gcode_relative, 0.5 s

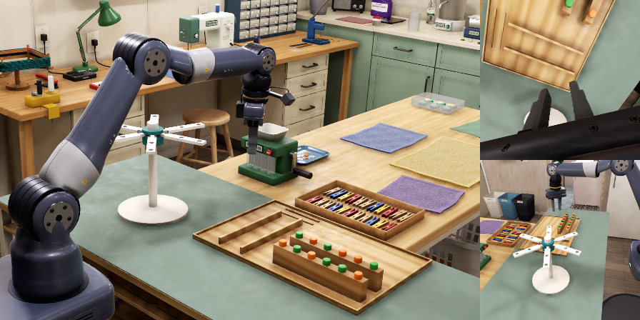R 629 -63 268, -1 1 -100, -80 -61 0, 30. Base. Camera -689 -1161 869, 71 61 -35, 66 -75 4

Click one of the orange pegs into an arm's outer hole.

G91 G1 X16.1 Y-107.9 Z-80.8 A0.2 B-0.2 C15.3 S29.7
